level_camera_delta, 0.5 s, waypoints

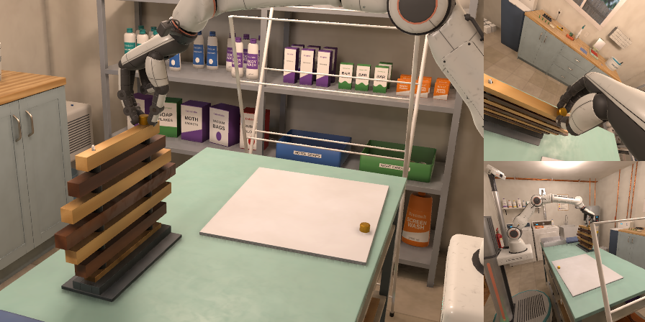R -200 354 1236, -1 100 -2, -88 0 48, 16, tips 20 48 176, 34 85 178, 8 86 178, -14 58 82, -31 59 74. Base. Camera 664, 1 34 94, 100 -2 0

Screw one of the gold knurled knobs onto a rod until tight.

R499499499501576499485t502510497i499496499m500496499r500502498l500501498
